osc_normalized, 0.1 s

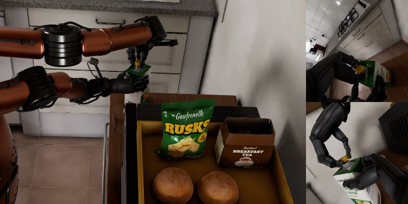R 557 346 1024, 55 81 -19, 83 -54 12, 59, tips 16 4 105, 17 75 105, 3 75 105, -10 75 102. L 562 357 1072, 1 -6 -100, 34 -94 6, 20, tips 13 -24 104, 18 -57 105, 3 -56 105, -11 -52 102. Camera 463 -847 2019, 10 73 -68, 99 -5 9

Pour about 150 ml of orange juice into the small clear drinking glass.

[0.000, 0.000, 0.000, 0.000, 0.000, 0.000, -0.08, 0.000, 0.000, 0.000, 0.000, 0.000, 0.000, 0.000, 0.000, 0.000, 0.000, 0.000, 0.000, 0.000, 0.000, 0.000, 0.000, 0.000, 0.000, 0.86, 0.000, 0.000, 0.000, 0.000, 0.000, 0.000, 0.000, 0.000, 0.000, 0.000, 0.000, 0.000]
